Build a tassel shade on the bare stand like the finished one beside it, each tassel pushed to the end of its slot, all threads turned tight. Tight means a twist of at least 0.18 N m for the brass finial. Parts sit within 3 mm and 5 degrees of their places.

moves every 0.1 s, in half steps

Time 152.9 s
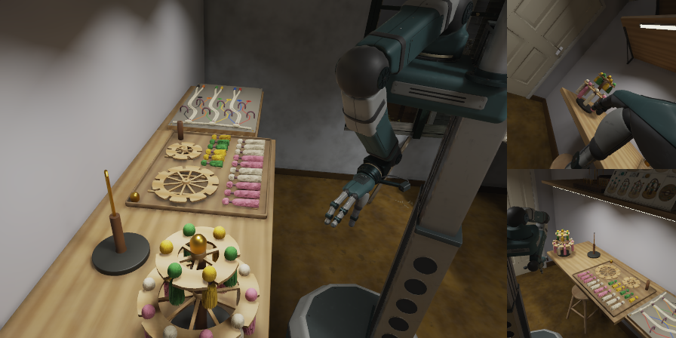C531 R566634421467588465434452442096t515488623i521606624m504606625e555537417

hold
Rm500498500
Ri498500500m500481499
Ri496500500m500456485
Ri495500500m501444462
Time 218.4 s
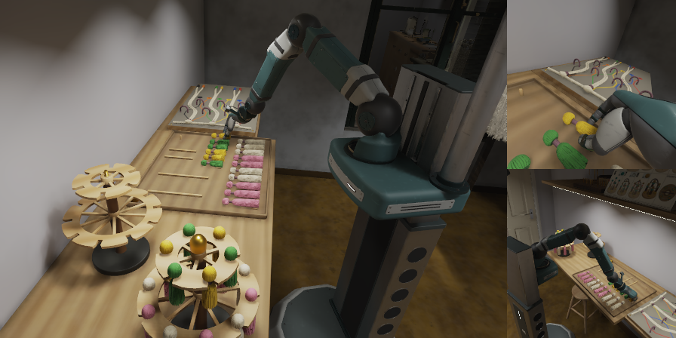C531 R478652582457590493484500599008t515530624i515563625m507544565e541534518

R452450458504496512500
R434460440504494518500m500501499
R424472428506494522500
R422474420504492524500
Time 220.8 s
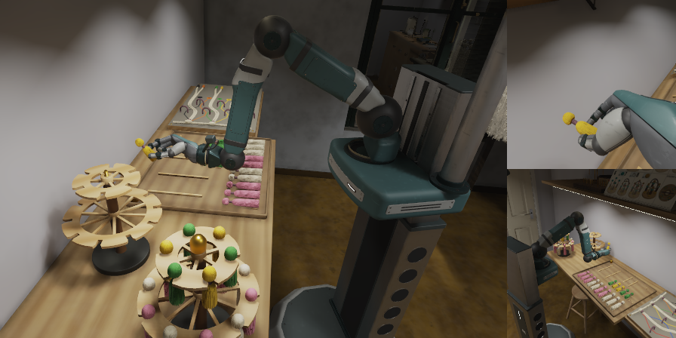C531 R434615466415507448448485584009t515530624i515563625m507545563e514533467

R532488390482478522500
R538488392480476522500
R542490394480476522500
R542490396480474522500
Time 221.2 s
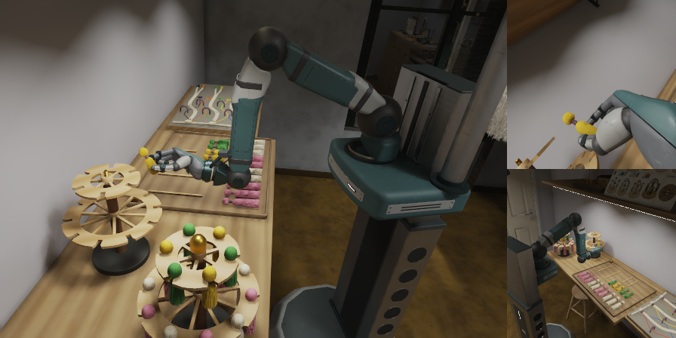C531 R441612444425487436437487576009t515530624i515563625m507545563e511538456

R528492408482476516500
R502496428488482510500
R486498454
R490500478500496502500
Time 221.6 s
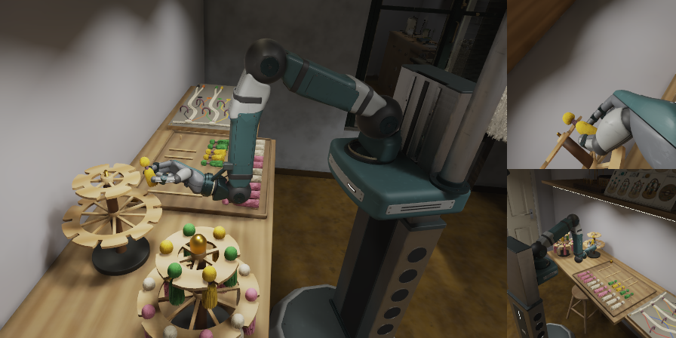C531 R444610428435475429429488569009t515530624i515563625m507545563e510542448

R498500492500498500500
hold
hold
R494500498
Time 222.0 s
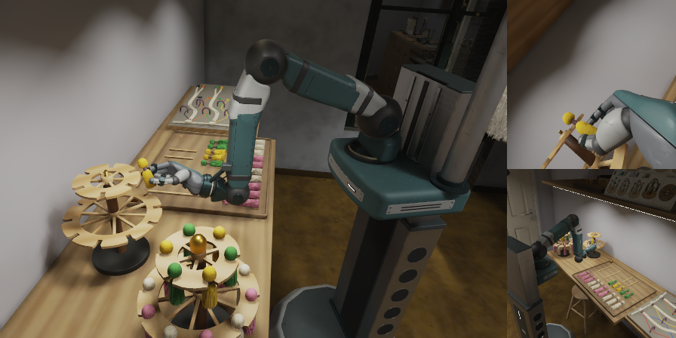C531 R444610427435475428428488569009t515530624i515563625m507545563e510543447

R490502494500500502500
R486502488500498502500
R484502486500498502500
R482500486
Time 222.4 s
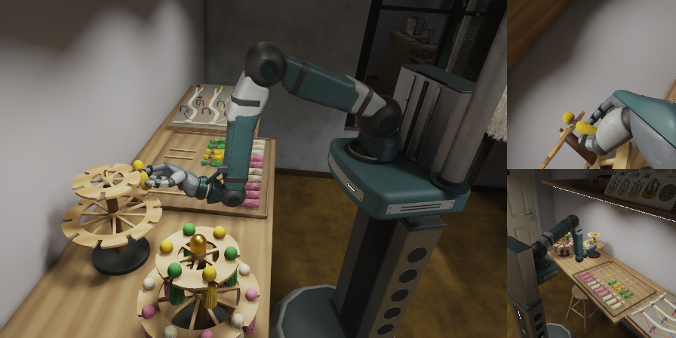C531 R441611425436474427428487568009t515530624i515563625m507545563e510544446

R482500486500498500500
R482500486
R484500486500498498500
R494500484498496498500
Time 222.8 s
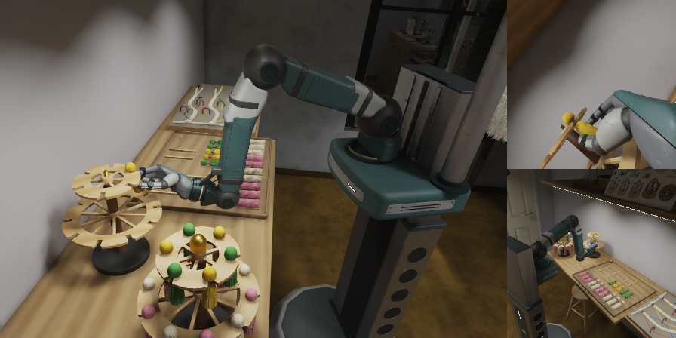C531 R437611422437474426427487567009t515530624i515563625m507545563e510545445

R502500482496494496500
R508502482494494496500
R506502486496496496500
R504500494498498498500
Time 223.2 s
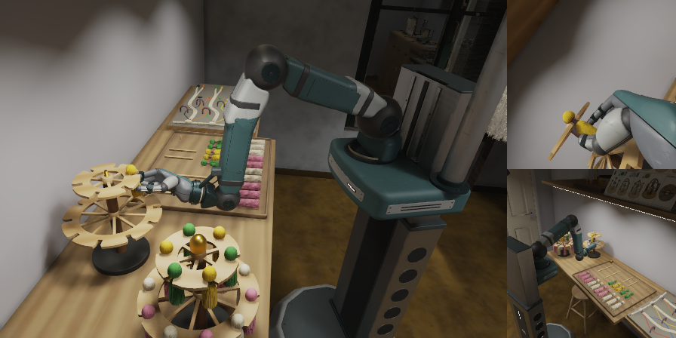C531 R438611419439473425424491565009t515530624i515563625m507545563e510544443

hold
hold
R500500498
hold
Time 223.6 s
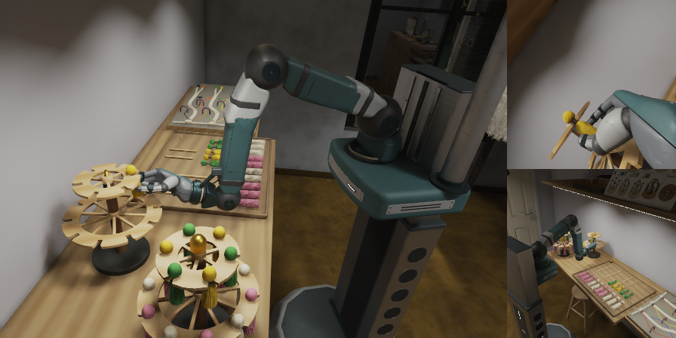C531 R439611419439473425424492564009t515530624i515563625m507545563e510544443

hold
Rt502509498i501492498
Rt500503499i500498499
Rt500499500i500501500
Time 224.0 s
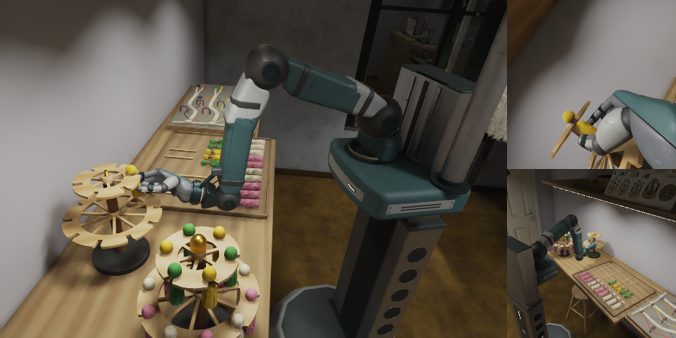C531 R439611418440473425424492564009t515529624i515563625m507545563e510544443

Rt500497500i500503500
Rt500495500i500505500m500500501
Rt500493500i500507500m500499505
Rt500495500i500505500m500500506
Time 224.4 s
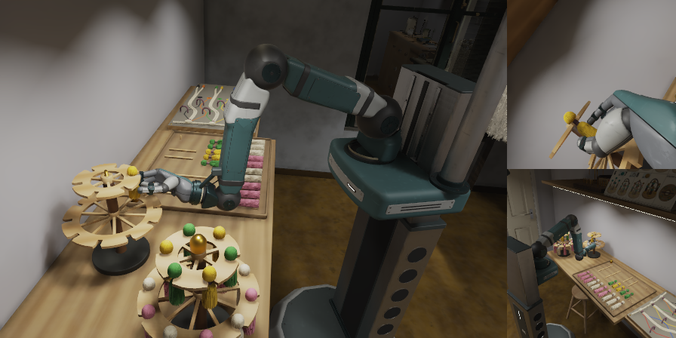C531 R439611418440473425424492564017t515525624i515568625m507544564e510544443

Rm500500506
Rm499500506
Rm499499505
Rm500500502
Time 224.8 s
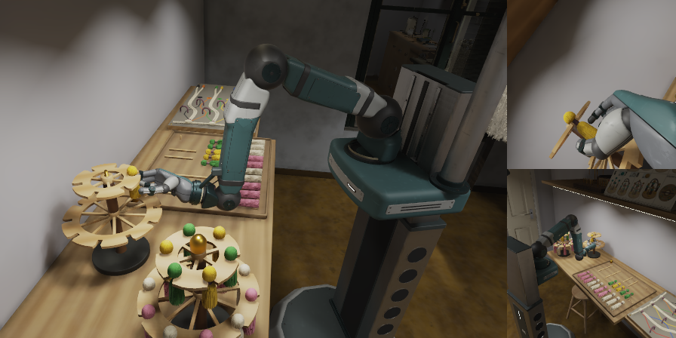C531 R439611418440473425424492564020t515522624i515571625m506544572e510544443

Rm500500502
hold
R500500502
R508504510
R514508522500504500500
R520514544502508498500
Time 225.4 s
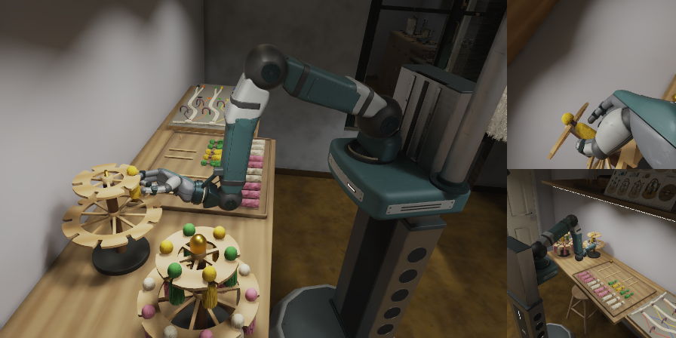C531 R440612420439473426425492565021t515522624i515571625m506543574e510544444

R518518562506512494500
R502520580510518490500
R482520592514522486500
R474520600518524484500
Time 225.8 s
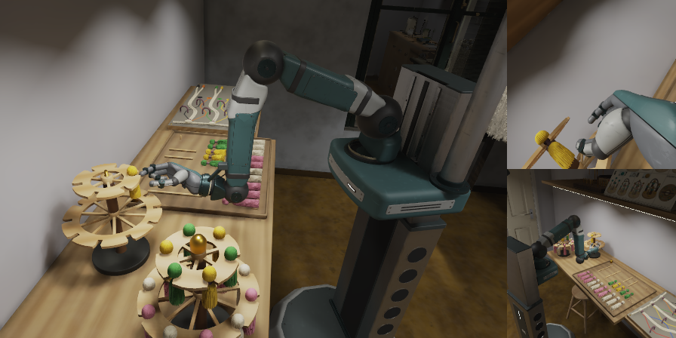C531 R440616436429482432432492573021t515522624i515571625m506543574e509543452

R474520604518524482500
R478520604518522480500
R482520606518522478500
R488520608516522478500
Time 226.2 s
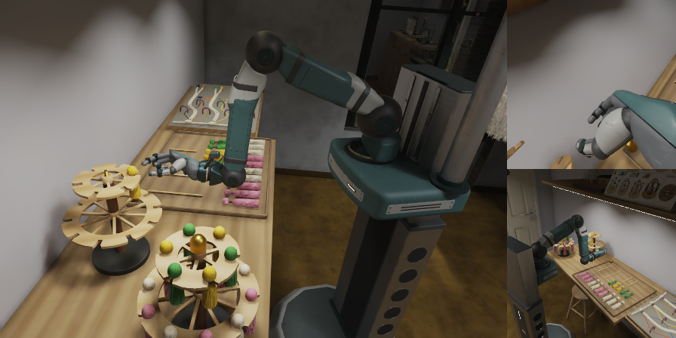C531 R435621457418501443443490582021t515522624i515571625m506543574e510540463

R494522608516522478500
R500520608514520476500
R506520608514520476500
R512520608512520476500
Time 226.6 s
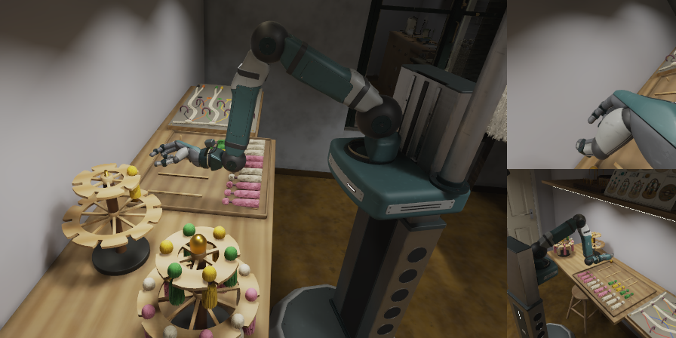C531 R434626479412520456454489588021t515522624i515571625m506543574e513536474

R516520608512518476500
R522520606512518476500
R528520606510518476500
R534520604508516476500
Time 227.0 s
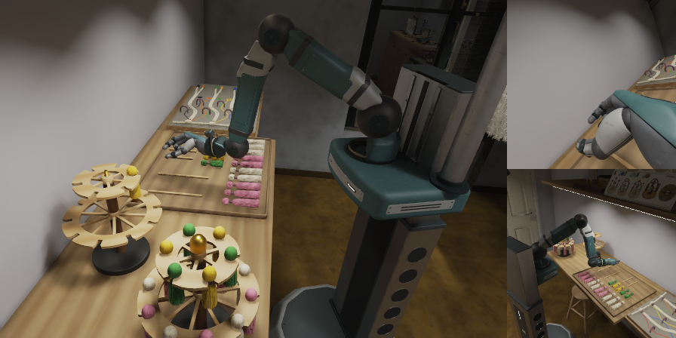C531 R438631501413538470463489592021t515522624i515571625m506543574e518533484

R538520602508516474500
R544518600508516474500
R548518598506514474500
R554518596504514474500
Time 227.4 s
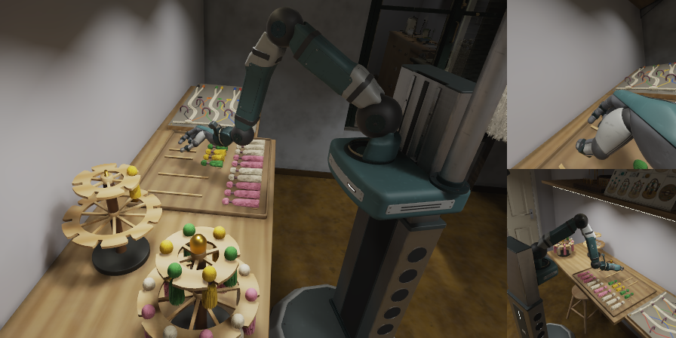C531 R447636522418555481471490595021t515522624i515571625m506543574e524529493

R558518594504514474500
R564516590502512474500
R568516586502512474500
R572514584500512474500
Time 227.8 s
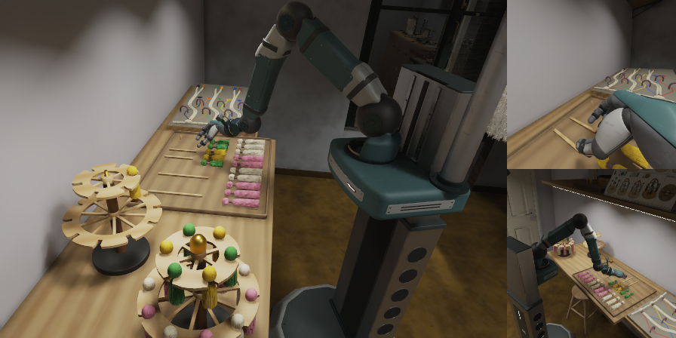C531 R460640540428569489479493597021t515522624i515571625m506543574e531526500

R578514580498512474500
R582512576498510474500
R580512568498510476500
R568510554496508480500
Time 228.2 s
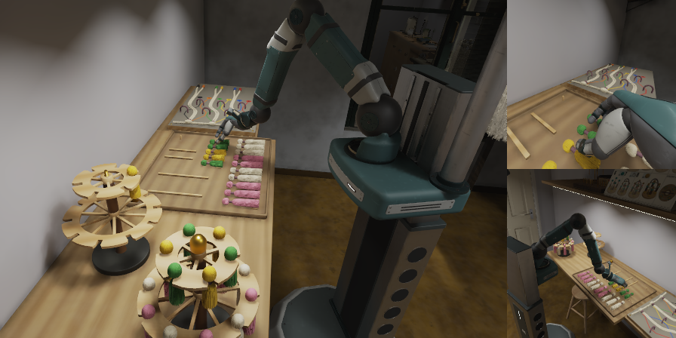C531 R476643555441580493485498599021t515522624i515571625m506543574e539523507

R552506540498506486500
R528502522
hold
R502500502500500498500
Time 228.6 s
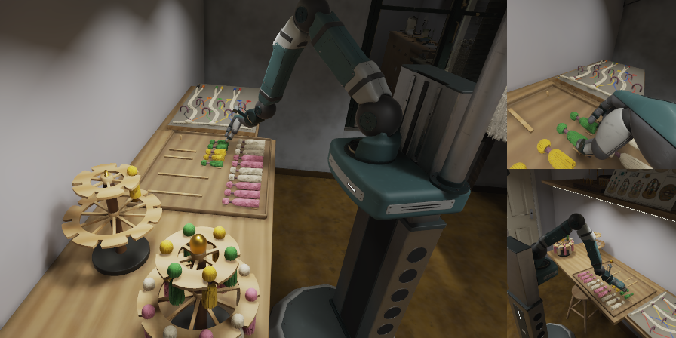C531 R483644560446584494488500599021t515522624i515571625m506543574e542522509

hold
hold
R494510500
R488522498500498500500t500504500i500496500m500500499
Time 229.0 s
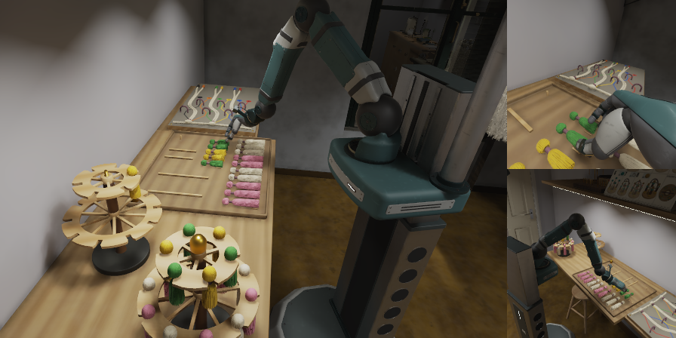C531 R483645561446584493487500599021t515522624i515571625m506543574e542523509

R482534498t500502500i500498500m500500501
R480540496500496500500t500504500i500496500m500500499
R482536496t500499500i500501500m500500501
R486528496500498500500t500499500i500501500
